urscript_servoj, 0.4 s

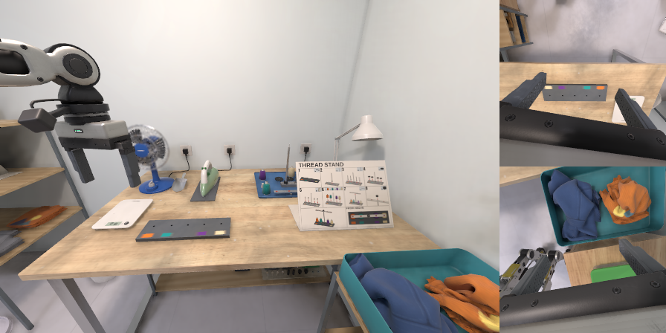R joints 130 85 -101 110 -78 105 12, 366 -402 330, 20 6 -98, 26 -97 0, 110. L joints -18 128 30 93 126 -94 20, 401 366 371, 0 0 -100, 0 100 0, 110. Torso joints 422. Base. Head 10 22. Camera 132 15 532, 91 15 -38, 17 -99 0
servoj([2.2688, 1.4752, -1.7550, 1.9137, -1.3666, 1.8240, 0.2157]) # right
rq_move(0) # right
servoj([-0.3195, 2.2294, 0.5168, 1.6304, 2.1991, -1.6341, 0.3570]) # left
rq_move(0) # left
set_torso([0.422])
set_base([0.000, 0.000, 0.0000])
set_head([0.1660, 0.3891])

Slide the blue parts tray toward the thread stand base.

servoj([2.2692, 1.4762, -1.7545, 1.9149, -1.3666, 1.8239, 0.2159]) # right
servoj([-0.3186, 2.2292, 0.5167, 1.6312, 2.1988, -1.6345, 0.3574]) # left
set_base([0.081, 0.002, 0.0410])
